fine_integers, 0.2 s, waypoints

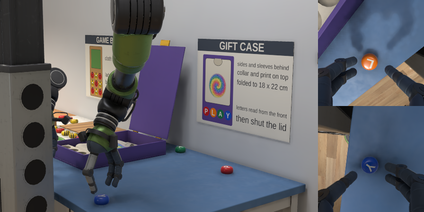R 29 -204 53, 1 0 -100, 99 10 1, 50, tips 0 -34 146, 12 33 147, -12 33 147. L 109 150 53, 0 0 -100, -88 -47 0, 51, tips 0 34 145, 12 -33 147, -12 -33 146. Base. Camera -824 -1128 454, 75 64 -16, 65 -76 0
2862,-20414,5254,21002,23334,86,5030,0,-3408,14588,1151,3333,14699,-1152,3331,14662,10949,14986,5269,26935,-16117,-47,5063,0,3437,14541,1152,-3339,14672,-1151,-3332,14646,0,0,0

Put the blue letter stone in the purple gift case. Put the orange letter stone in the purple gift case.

2693,-20289,4836,21002,23332,93,5067,0,-3435,14591,1152,3337,14706,-1152,3295,14656,10921,15100,4865,26933,-16121,-41,5041,0,3409,14538,1152,-3304,14597,-1151,-3318,14686,-3,-1,1
